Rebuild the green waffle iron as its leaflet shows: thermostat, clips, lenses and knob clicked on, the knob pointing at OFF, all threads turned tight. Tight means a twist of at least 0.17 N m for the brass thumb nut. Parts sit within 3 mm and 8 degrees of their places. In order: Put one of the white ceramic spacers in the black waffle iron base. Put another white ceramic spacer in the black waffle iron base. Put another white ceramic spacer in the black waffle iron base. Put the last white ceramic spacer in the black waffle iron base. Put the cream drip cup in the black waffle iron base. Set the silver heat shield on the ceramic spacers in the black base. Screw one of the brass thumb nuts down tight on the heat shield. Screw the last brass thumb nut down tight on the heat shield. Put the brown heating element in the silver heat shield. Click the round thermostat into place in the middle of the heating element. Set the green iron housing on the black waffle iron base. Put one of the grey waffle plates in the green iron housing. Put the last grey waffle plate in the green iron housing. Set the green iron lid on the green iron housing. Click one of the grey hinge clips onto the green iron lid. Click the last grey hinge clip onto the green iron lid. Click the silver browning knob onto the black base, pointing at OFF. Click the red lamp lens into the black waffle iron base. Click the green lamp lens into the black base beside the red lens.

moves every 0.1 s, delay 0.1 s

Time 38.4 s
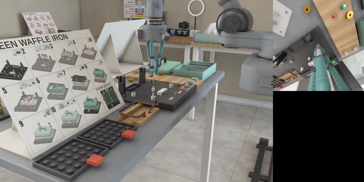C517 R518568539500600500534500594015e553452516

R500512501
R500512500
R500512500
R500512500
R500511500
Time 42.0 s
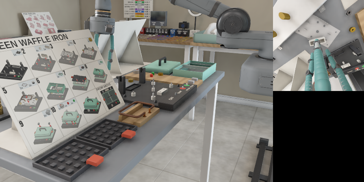C517 R462561535491599493541510590057e522483516

hold
hold
hold
hold
R497509500500501499500
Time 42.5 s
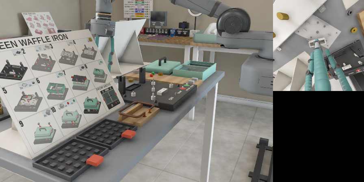C517 R462563535491599493541510590057e523482516

R495518499501502499500
R495524498501501499500
R497523498
R498520499
R499517499
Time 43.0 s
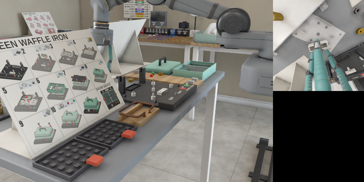C517 R460573534492600494543509590057e520488516

R499510499
hold
hold
R500499500500500500473
hold
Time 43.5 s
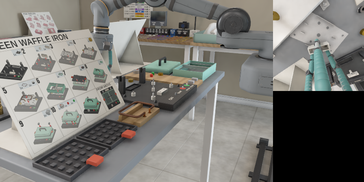C517 R460576534492599494543509590057e519490516

hold
hold
hold
hold
hold
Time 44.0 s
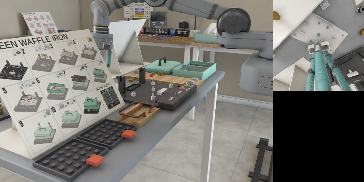C517 R460576534492599494543509590040e519490516

hold
R500489501
R503476500501499500500
R515468497501495499500
R530469494502490498500
